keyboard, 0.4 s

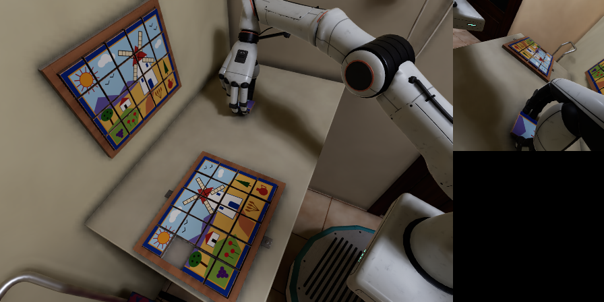R 24 571 645, 0 100 0, -43 0 -90, 50, tips 21 33 176, 33 103 178, 9 103 177, -14 58 83, -30 58 76. Base. Camera 1437, -6 79 60, 100 8 0

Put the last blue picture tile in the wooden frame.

> a4 r25 s11 x15 ring 0 2 -3 little -1 2 -3
